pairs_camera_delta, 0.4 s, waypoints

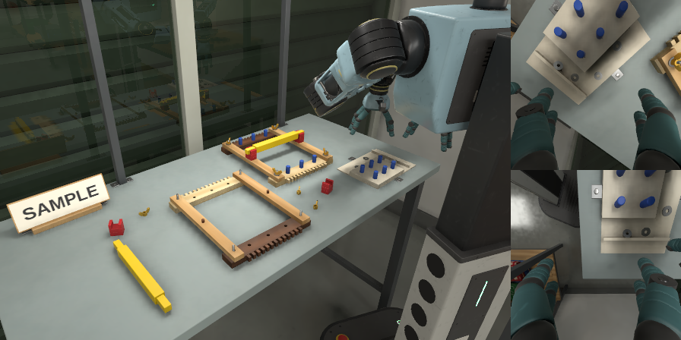R 566 -102 1241, -2 87 50, -66 -39 64, 112, tips 19 -66 131, 19 66 131, -19 65 131, -19 -65 131. L 401 -139 1303, -2 86 50, -100 -5 6, 112, tips 19 66 131, 19 -66 131, -19 -66 131, -19 66 131. Base. Camera 641, 1 -86 -50

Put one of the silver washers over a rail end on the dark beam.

R: position x=-4 y=+0 z=+0 rotation rx=+0.1 ry=+0.3 rz=-0.3 thumb thumb_x=+0 thumb_y=+0 thumb_z=+0 index index_x=+0 index_y=+0 index_z=+0 middle middle_x=+0 middle_y=+0 middle_z=+0 ring ring_x=+0 ring_y=+0 ring_z=+0 | L: position x=-4 y=+0 z=+0 rotation rx=+0.2 ry=+0.3 rz=-0.3 thumb thumb_x=+0 thumb_y=-1 thumb_z=+0 index index_x=+0 index_y=+0 index_z=+0 middle middle_x=+0 middle_y=-1 middle_z=+0 ring ring_x=+0 ring_y=+0 ring_z=+0 | base forward=+0 left=+1 turn_left=+0.0
